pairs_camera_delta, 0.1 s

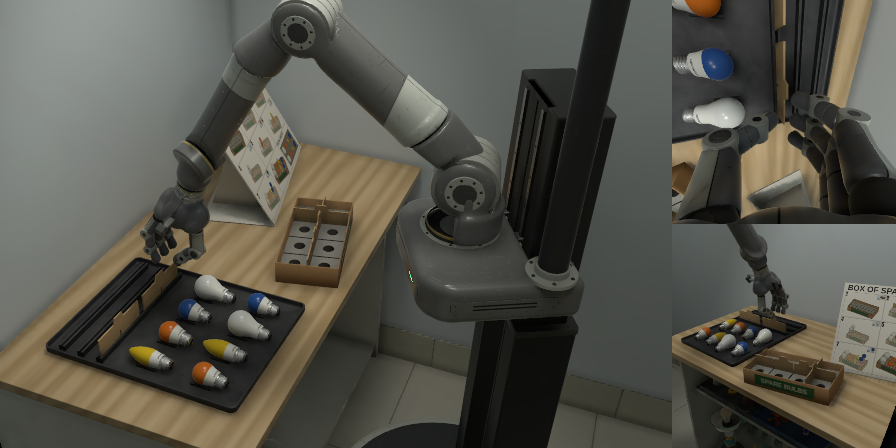R -358 61 1764, -33 70 63, -85 -52 14, 14, tips 0 -20 176, 30 18 178, 0 17 178, -30 17 178. Base. Camera 1160, 3 -83 -56

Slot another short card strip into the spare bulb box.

position x=-11 y=+7 z=-5 rotation rx=+0.6 ry=-2.2 rz=-1.5 grip=+1 thumb thumb_x=+0 thumb_y=+0 thumb_z=+0 index index_x=+0 index_y=+0 index_z=-1 middle middle_x=+0 middle_y=+0 middle_z=-1 ring ring_x=+0 ring_y=+0 ring_z=+0 | base forward=+0 left=+0 turn_left=+0.0
